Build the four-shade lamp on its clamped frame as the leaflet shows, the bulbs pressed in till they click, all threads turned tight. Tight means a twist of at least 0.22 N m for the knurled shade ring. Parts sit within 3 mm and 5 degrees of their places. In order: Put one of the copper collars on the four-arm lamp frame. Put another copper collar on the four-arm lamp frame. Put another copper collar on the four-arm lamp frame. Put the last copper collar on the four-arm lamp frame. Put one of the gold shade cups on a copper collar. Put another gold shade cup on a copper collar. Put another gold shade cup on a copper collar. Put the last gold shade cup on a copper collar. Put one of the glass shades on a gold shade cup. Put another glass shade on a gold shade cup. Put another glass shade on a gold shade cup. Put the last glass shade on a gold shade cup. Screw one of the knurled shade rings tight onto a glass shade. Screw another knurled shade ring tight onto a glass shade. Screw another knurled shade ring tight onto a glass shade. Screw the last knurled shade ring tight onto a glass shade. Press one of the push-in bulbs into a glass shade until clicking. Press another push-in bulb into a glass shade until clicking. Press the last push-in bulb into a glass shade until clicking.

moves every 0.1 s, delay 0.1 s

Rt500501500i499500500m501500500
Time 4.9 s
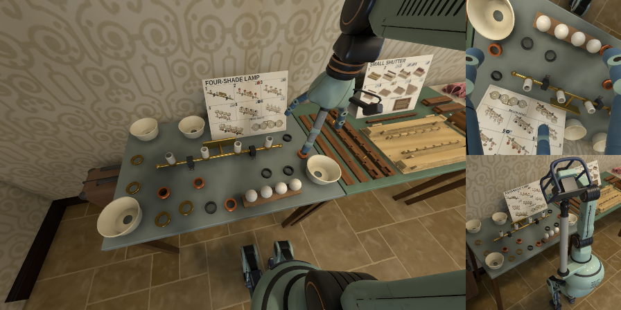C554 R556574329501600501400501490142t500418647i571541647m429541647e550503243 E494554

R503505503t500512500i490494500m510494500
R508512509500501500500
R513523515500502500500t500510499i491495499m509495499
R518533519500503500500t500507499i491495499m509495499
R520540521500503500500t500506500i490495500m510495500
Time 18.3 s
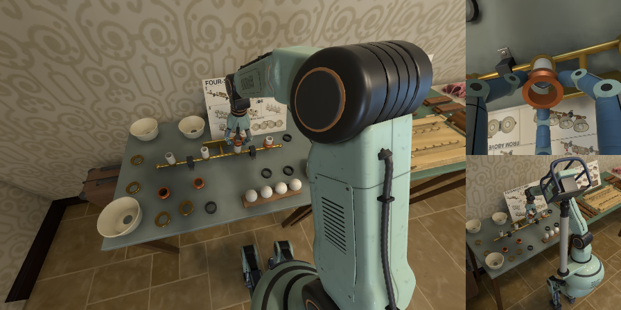C554 R508626365500600500417500556041t500471646i524514646m475514646e535525292 E494554

R500509500
R500513500
R500520500
R500525500
R500522500
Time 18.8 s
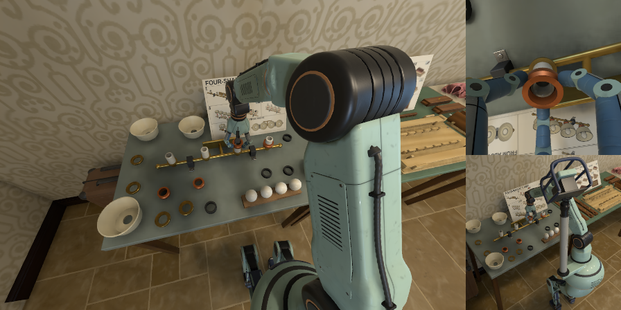C554 R508632365500600500417500556041t500471646i524514646m475514646e534527294 E494554

R500516500
R500508500
hold
R500500500
hold
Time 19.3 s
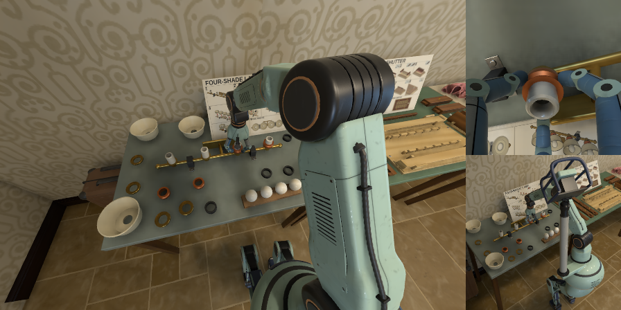C554 R508639365500600500417500556041t500471646i524514646m475514646e533530297 E494554

Rt500512496i486492494m515492494
Rt500504499i495497499m505497499
R500497500t500499500i501500500m499500500
R498486499t500497500i502501500m497501500
R495475496t500495500i504502500m496502500
R486470487t500486500i512508500m488507500
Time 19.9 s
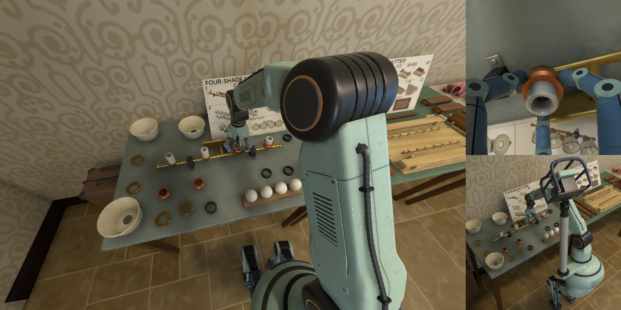C554 R508637365500600500417500556046t500468646i526515646m473515646e533529295 E494554

R477472479i511507500m489507500
R469486473t500493500m493505500
R464501468
R462510465
R462512465
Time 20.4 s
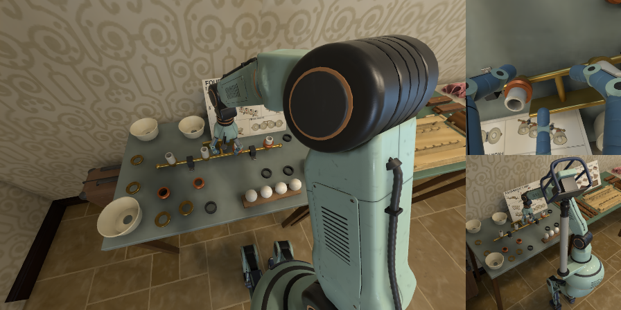C554 R494627353500600500417500556071t500456646i538522646m462522647e530522287 E494554

R462512466
R462513466
R464517467
R467519470
R474518477
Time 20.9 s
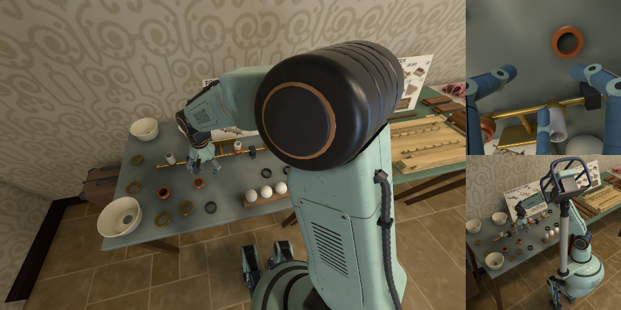C554 R473635335500600500417500556072t500456646i538522646m462522647e521523283 E494554

R483516484
R492509492
hold
R500500500
hold
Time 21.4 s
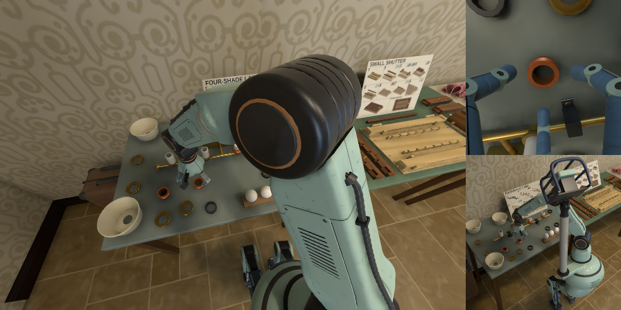C554 R464641327500600500417500556072t500456646i538522646m462522647e516525282 E494554

R500502500t500505500i496497500m504497500
R500510500
R500519500500499500500t500505500i496498500m504497500
R500521500t500505500i496498500m504497500
R500519500t500505500i496498500m504498500
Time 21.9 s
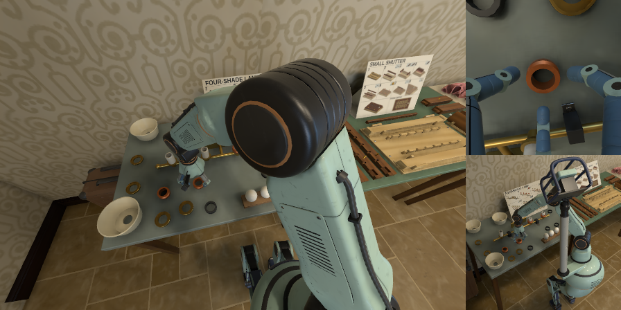C554 R464646327500600500417500555063t500461646i535520646m466520647e514527284 E494554

R500513500t500505500i496498500m504498500
R500507500t500505500i496498500m504498500
R500503500t500505500i496498500m504498500
Rt500505500i496498500m504498500
Rt500505500i496498500m504498500
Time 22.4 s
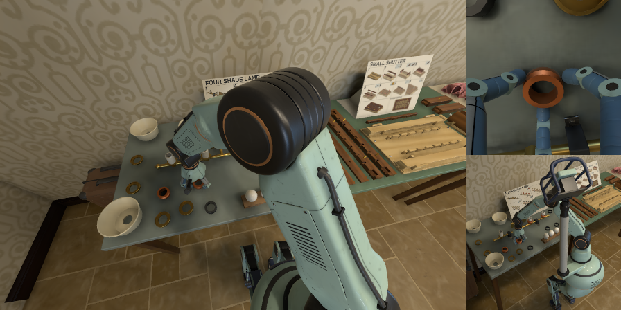C554 R464652327500600500416500555049t500468647i529517646m471517647e512530286 E494554

Rt500499500i496498500m504497500
Rt500505498i493496498m507496497
Rt500512495i486491494m515491493
R500498500t500518493i480488490m520489490
R501490502i480489491
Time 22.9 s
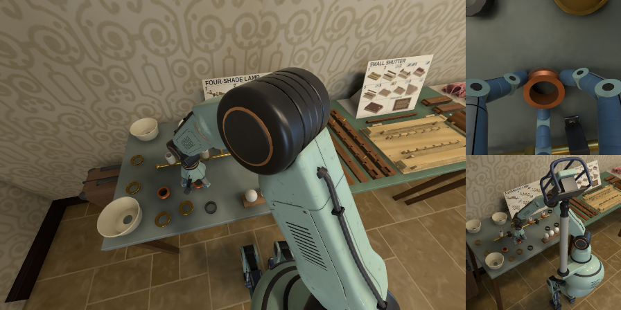C554 R464652327500600500416500555043t500471646i526515646m475515646e512530286 E494554

R501480506m518489492
R503469516
R505461524
R506457528500499500500
R506457532
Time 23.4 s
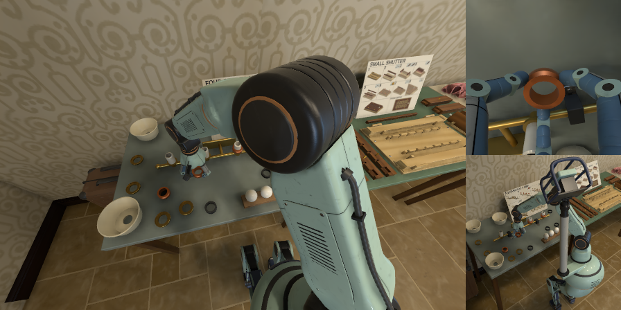C554 R466637335500600500416500555042t500472646i526515646m475515646e517526284 E494554

R507467539500499500500
R508480543500499500500
R507495538500499500500
R505504529
R503505515
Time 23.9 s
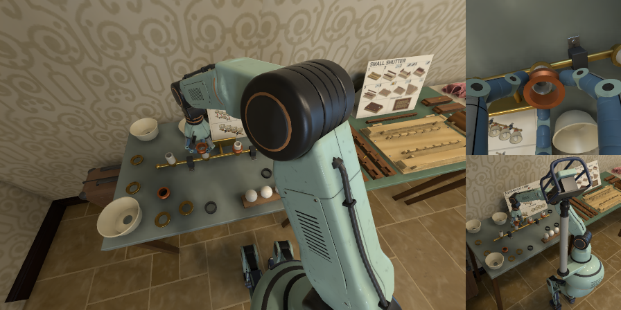C554 R470625355499600500415500553042t500472646i526515646m475515646e519529290 E494554

R501502504
hold
hold
R500503500
R501507500m517488492
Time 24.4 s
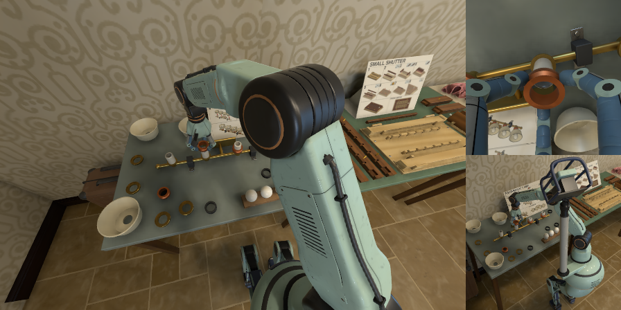C554 R471626357499600500415499553042t500472646i526515646m475515646e519532292 E494554

R501510500
R500513500
R500520500
R500525500
R500522500
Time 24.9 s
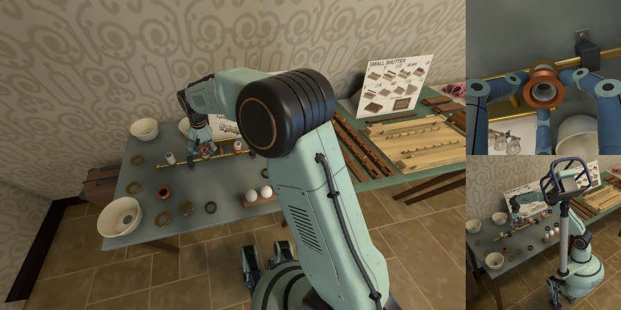C554 R471634357500600500415500553042t500472646i526515646m475514646e518534294 E494554

R500516500
R500508500
hold
hold
Rt500508498i490494497m509494497
R500498500t500499500i499500500m501500500
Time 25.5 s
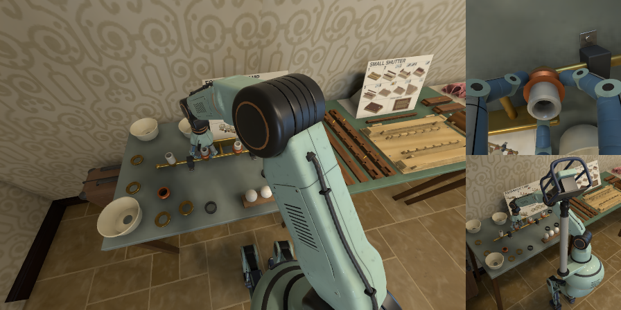C554 R471640358500600500415500553042t500472646i526515646m475515646e516536296 E494554

R500488500t500498500i502501500m498501500
R500477500t500496500i503502500m497502500
R500468500t500490500i509505500m491505500
R500464500t500487500i510506500m489506500
R500468500
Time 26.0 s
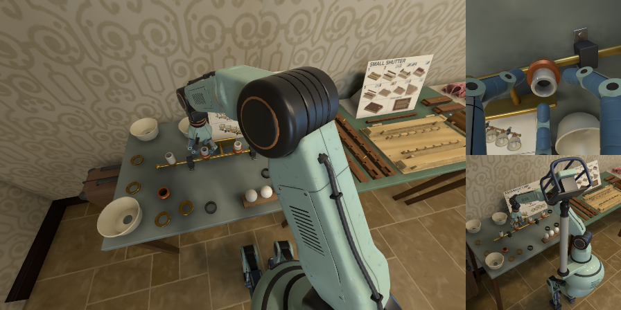C554 R471629357499600500415499553057t500463646i532519646m468518646e518533293 E494554

R500476500
R500487500
hold
hold
hold
B501501500
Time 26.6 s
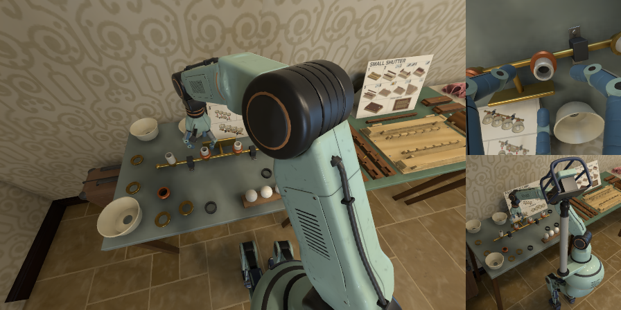C554 R471620357499600500415499553072t500456646i538522646m462522646e520530291 E494554

B503506502
B507512504
R498501500500500499500 B510518506
B513524508
B516529509
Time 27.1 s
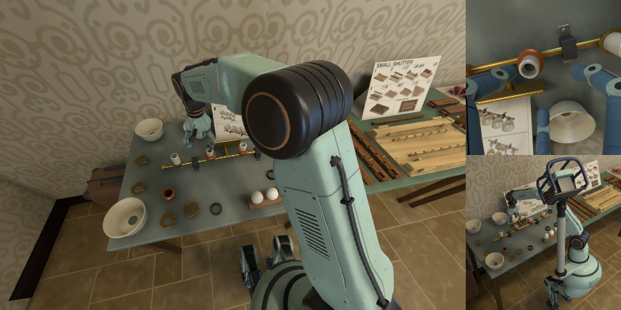C554 R471620357500600500415500553072t500456646i538522646m462522646e521530290 E494554

B518531510
B519533511
B519535511
B519534511
B518533511
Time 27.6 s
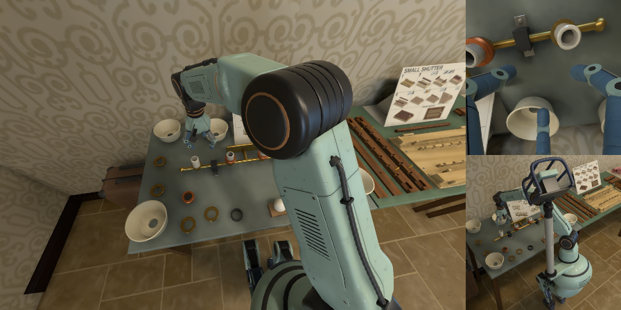C554 R471620357500600500415500553072t500456646i538522646m462522646e522530290 E494554

B516529509
B515526508
B512521507
B509516505
B506510503
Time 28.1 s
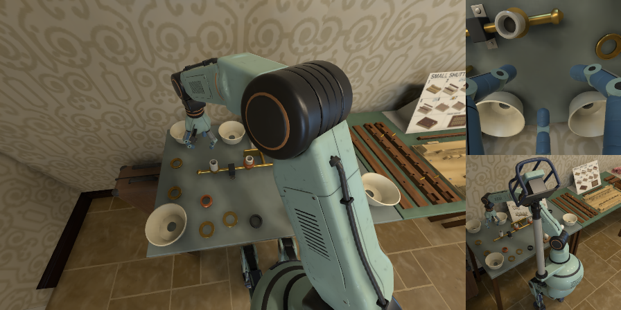C554 R471620357500600500415500553072t500456646i538522646m462522646e521530290 E494554

hold
hold
hold
hold
hold
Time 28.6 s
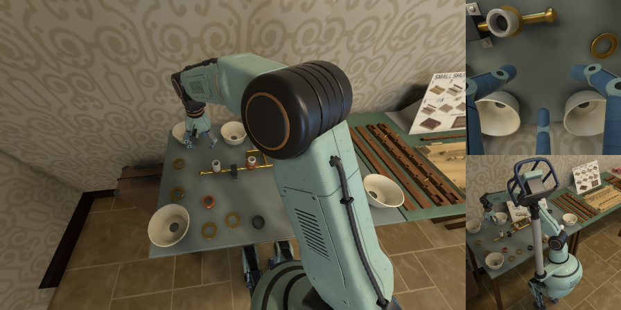C554 R471620357500600500415500553072t500456646i538522646m462522646e519530291 E494554

hold
hold
E492504
E471515
E448527
E438532
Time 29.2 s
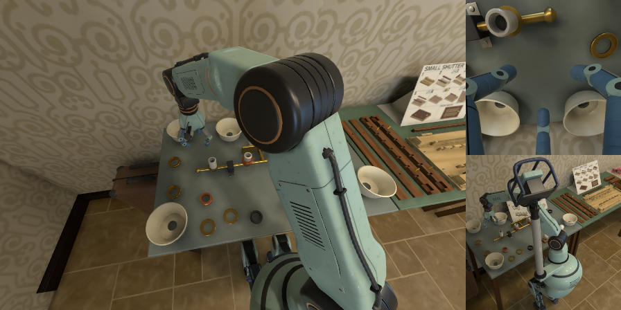C556 R463619356500600500412500547072t500456646i538522646m462522646e515529293 E490556

E450525
hold
hold
hold
hold
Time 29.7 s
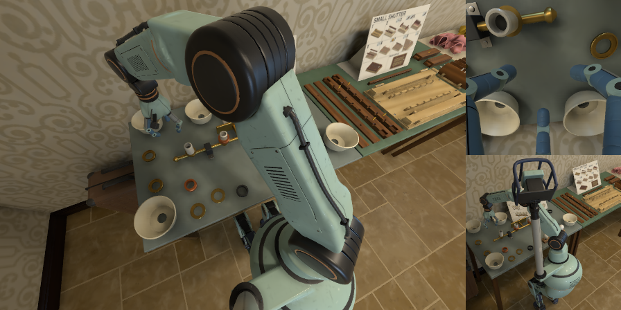C561 R438618347500600500404500528072t500456646i538522646m462522646e503528296 E478562

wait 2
R504500491500501500500
R509501479500502500500
R514505467500503500500
R518511459500504500500
R520514455500504500500
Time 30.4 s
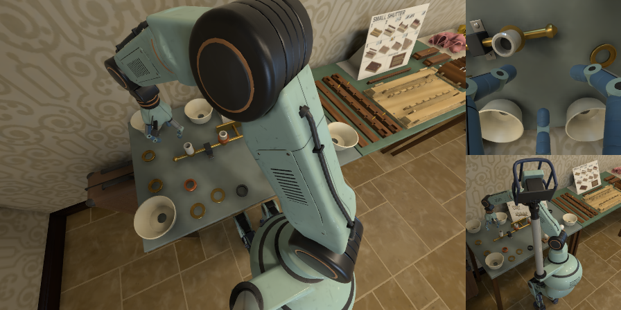C562 R441619339500600500405500531072t500456646i538522646m462522646e506523292 E478562

R520515454499504500500
R519517455499504499500
R519521457499504499500
R518525459499504500500
R517527462500504500500
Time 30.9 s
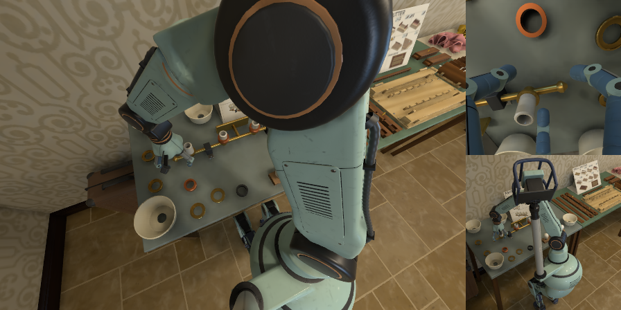C562 R451628314500600500408500538072t500456646i538522646m462522646e513514283 E478562

R514523470500503500500
R509517478
R505509488499501500500
hold
hold
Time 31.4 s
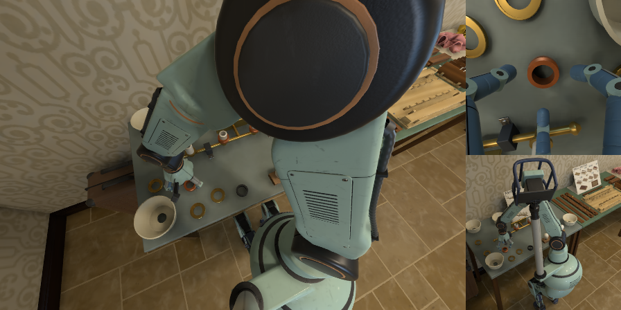C562 R458639299500600500409500542072t500456646i538522646m462522646e513513280 E478562

hold
R499510501t500505500i496497500m504498500
R499520501500499499500
R500522501
R500517500t500504500i496498500m504498500
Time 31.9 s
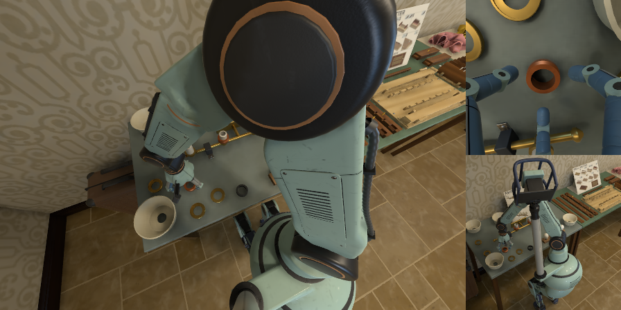C562 R457644299501600500409501542066t500459646i535520646m464521646e510515281 E478562

R501513499t500504500i496498500m504498500
R500507500t500504500i496498500m504498500
Rt500504500i496498500m504498500
R500501500t500504500i496498500m504498500
Rt500504500i496498500m504498500
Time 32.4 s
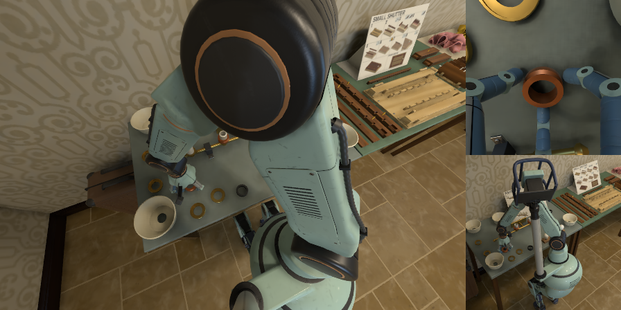C562 R457650299501600500409501542054t500465646i530517646m469518646e507518283 E478562

R500500500t500504500i496498500m503498500
Rt500504500i496498500m503498500
Rt500504500i496498500m503498500
R500499501t500499500i501500500m501500500
R500493502t500506498i493495497m507496498
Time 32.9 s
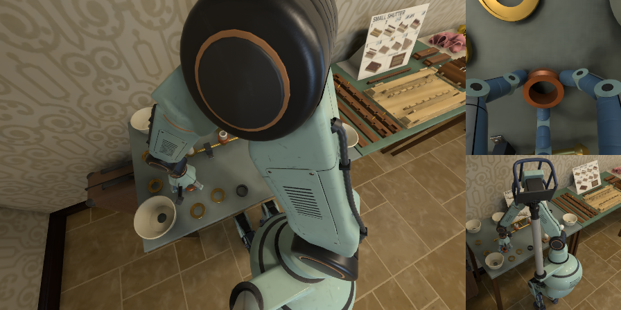C562 R457650299501600500409501542045t500470647i526516647m473516646e506518283 E478562

R500485505t500512495i485491493m515491494
R499475513t500517494i479488490m520488491
R498468521t500516494
R498466526
R498464530
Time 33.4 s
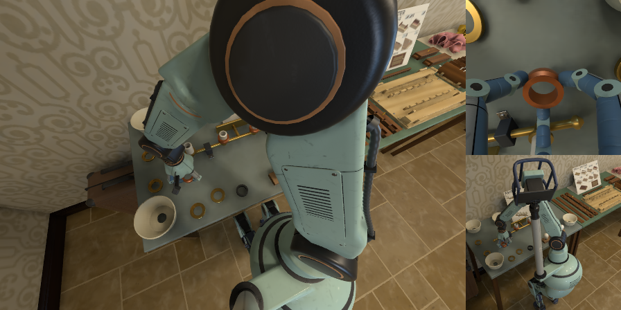C562 R457637307500600500409500542041t500471646i525515646m475515646e512514282 E478562

R498465531500500500500
R497468533
R497478537
R497489539
R497500533
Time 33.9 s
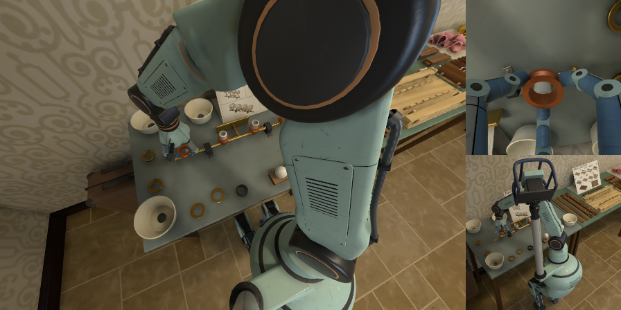C562 R456621325500600500409500542041t500471646i524515646m475514646e517513284 E478562

R498506524
R499505512
hold
hold
hold
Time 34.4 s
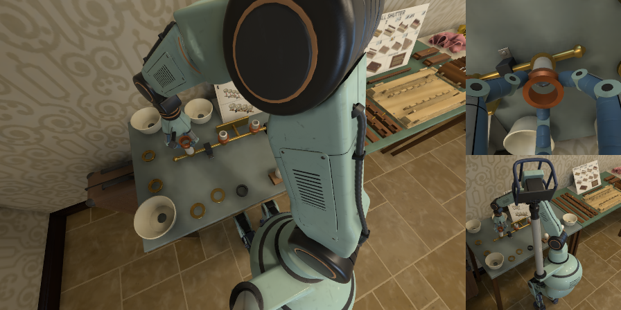C562 R456623334501600500409501542041t500471646i524515646m475514646e515516289 E478562

R501504499
R501507498
R501510499
R500513500i481488492
R500520500
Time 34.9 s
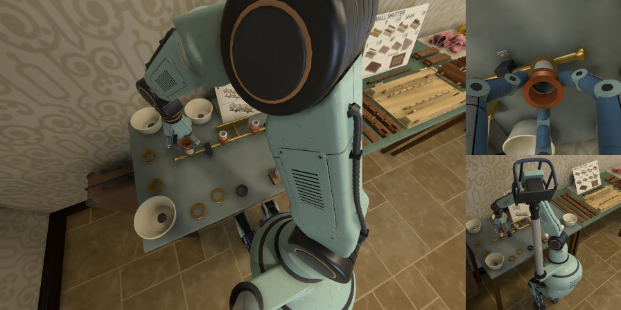C562 R456627333501600500409501542041t500471646i524515646m475514646e514517289 E478562

R500525500
R500522500
R500515500
R500508500
hold
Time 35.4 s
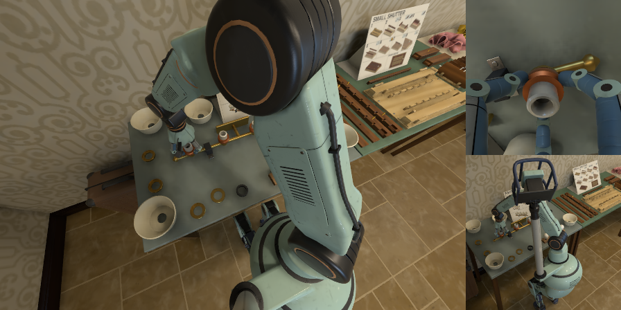C562 R456637333501600500409501542041t500471646i524515646m475514646e510521292 E478562

hold
R500500500t500512496i486491494m515492494
R500497499t500504499i495497499m505497499
R497488496t500499500i501500500m499500500
R492478492t500497500i502502500m497501500
R483477483t500495500i505503500m497502500
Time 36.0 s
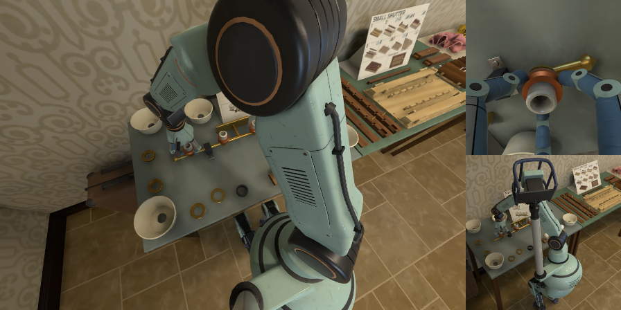C562 R455634332501600500409501542045t500469646i525514646m471515647e511520291 E478562

R473483473t500484499i515509500m489508499
R469497468t500486500
R468510467
R467516467m497502500
R467517466i502501500
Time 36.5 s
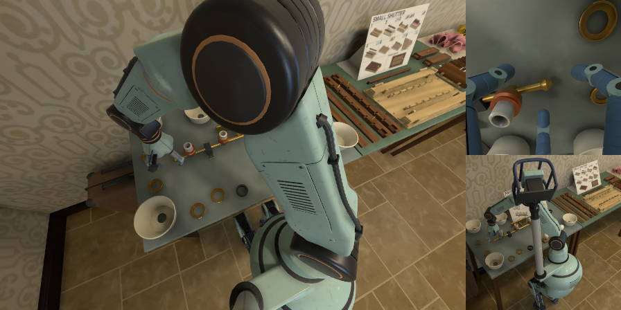C562 R440631317501600500409501542076t500453646i539523646m459524646e505520286 E478562

R467516466500500501500
R470515469
R475513474
R481509481
R491504490
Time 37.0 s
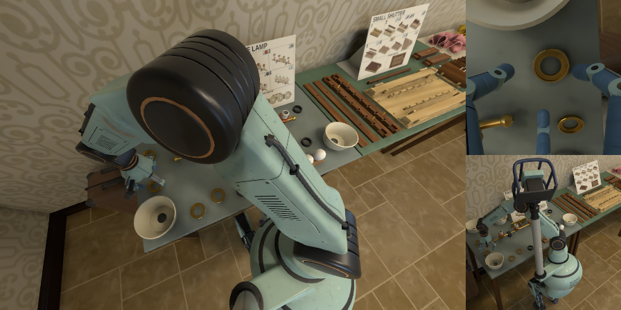C562 R423639301501600500409500542078t500453646i540524646m459524646e493527282 E478562

hold
hold
R500500501
R500502501t500505500i496497500m504497500
R500511501
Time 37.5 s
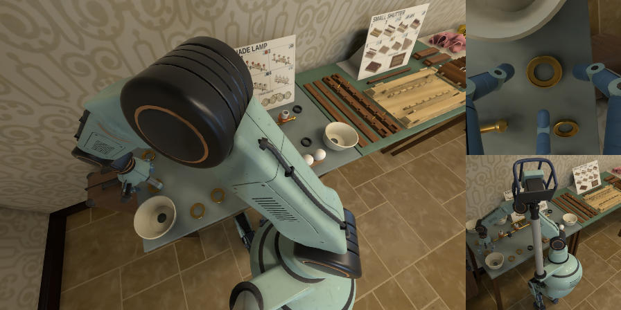C562 R422640300500600500409500542077t500453646i540524646m459524647e491528281 E478562

R500519501t500505500i496497500m504497500
R500521500t500505500i496498500m504498500
R500519500t500505500i496498500m504498500
R500513500t500505500i496498500m504498500
R500508500t500505500i496498500m504498500
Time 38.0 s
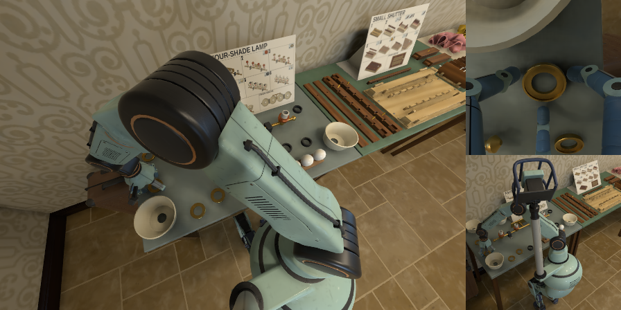C562 R422649300500600500409500542062t500462646i534520646m465520647e487532282 E478562

Rt500505500i496498500m504498500
Rt500505500i496498500m504498500
Rt500505500i496497500m504498500
R500501499499500500500t500501500i498499500m502499500
Rt500504498i494496498m506497498
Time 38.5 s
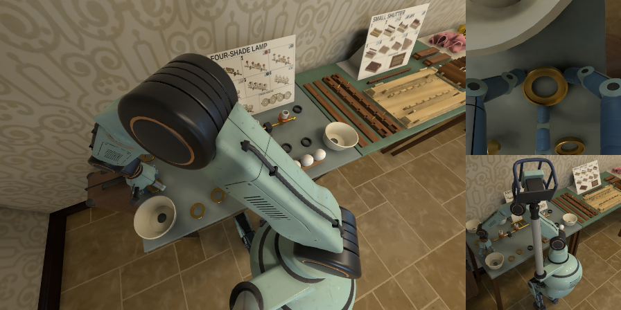C562 R422650300500600500409500542054t500467647i531518647m468518647e487533282 E478562

Rt500507498i490494497m511494497
R500500500t500509497i489493496m512493496
R501493501m511494497
R504484504
R511476511i489494497
